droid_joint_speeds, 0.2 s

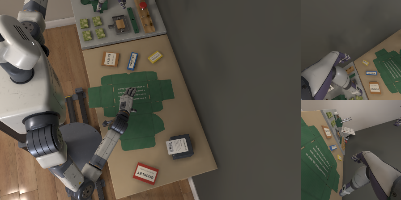R joints 5 28 -43 110 46 -26 -61, 452 9 958, 63 28 -72, 2 92 38, 96, tips 15 -12 123, 21 106 124, 4 106 125, -13 107 122, -28 104 102. L joints 87 76 -48 128 85 -98 48, 427 316 1350, 0 0 -100, -100 0 0, 96, tips 15 12 123, 21 -106 124, 4 -106 125, -13 -107 122, -28 -104 102. Torso joints 866. Base. Camera 293 -519 2268, 18 35 -92, 96 -28 8

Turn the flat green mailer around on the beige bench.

[-0.29, -0.04, 0.03, 0.06, 0.56, -0.47, 0.30, 0.00, 0.000, 0.000, 0.000, 0.000, 0.000, 0.000, 0.000, 0.000, 0.000, 0.000, 0.000, 0.000, 0.000, 0.000, 0.000, -0.01, 0.00, 0.00, 0.00, 0.00, 0.01, 0.00, 0.00, 0.000, 0.000, 0.000, 0.000, 0.000, 0.000, 0.000, 0.000, 0.000, 0.000, 0.000, 0.000, 0.000, 0.000, 0.000, 0.002, 0.000, 0.000, 0.00]
